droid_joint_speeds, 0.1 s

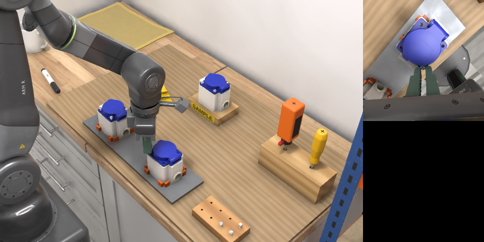R joints 3 20 113 0 47 38, 385 -80 112, 0 0 -100, -66 -76 0, 7. Torso joints 487. Base. Camera -133 -793 991, 49 56 -67, 75 -66 1

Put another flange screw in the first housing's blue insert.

[0.01, 0.01, -0.01, 0.00, 0.00, -0.01, 0.80, 0.000, 0.000, 0.000, 0.00]
